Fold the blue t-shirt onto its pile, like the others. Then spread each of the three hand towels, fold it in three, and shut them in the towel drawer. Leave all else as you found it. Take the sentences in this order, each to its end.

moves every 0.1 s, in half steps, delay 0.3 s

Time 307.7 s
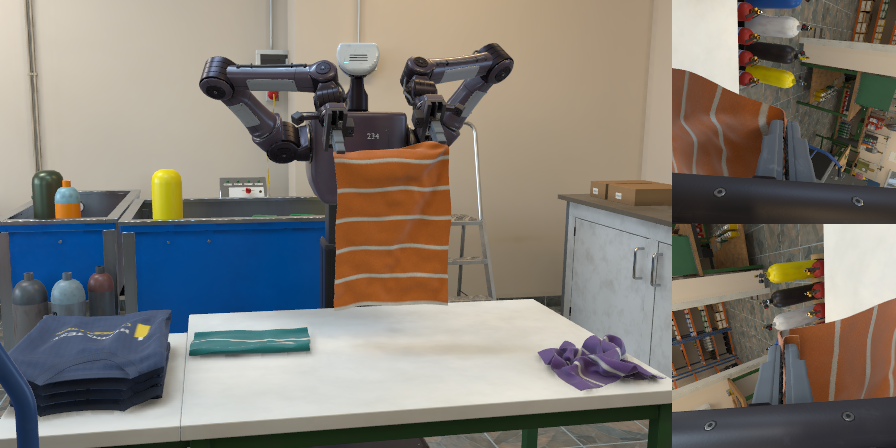C509 R500529657512556418492583555003e421482732 L559523666512556418508417445002e610470765

hold
hold
hold
hold
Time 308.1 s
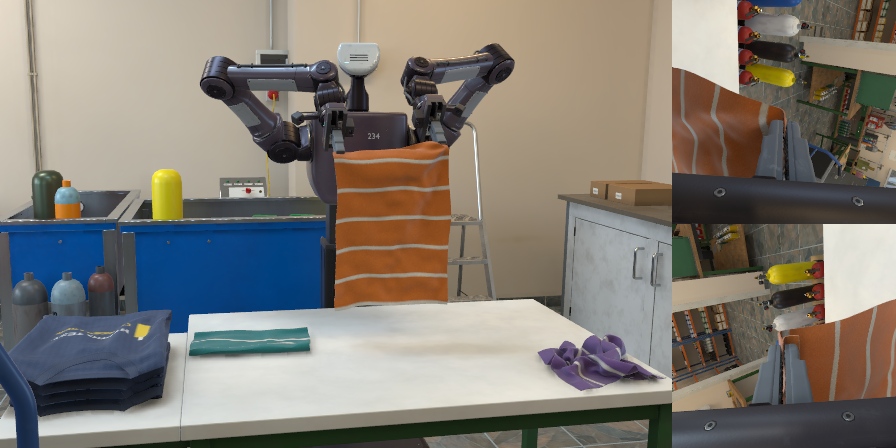C509 R501529657512556418492583555003e422482732 L560523666512556418508417445002e610470765

hold
hold
hold
hold
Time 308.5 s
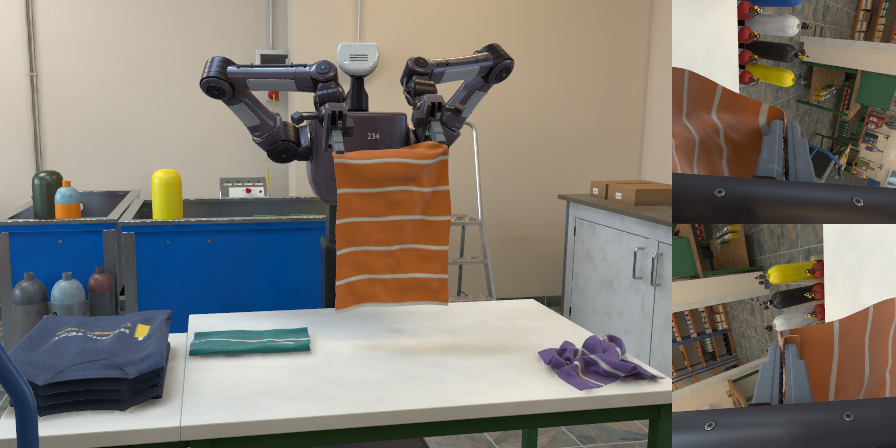C509 R501529657512556418492583555003e422482732 L560523666512556418508417445002e610470765

R502500486 L504498486
R507500468 L509500468
R512504450 L516504450
R512506438 L518508439
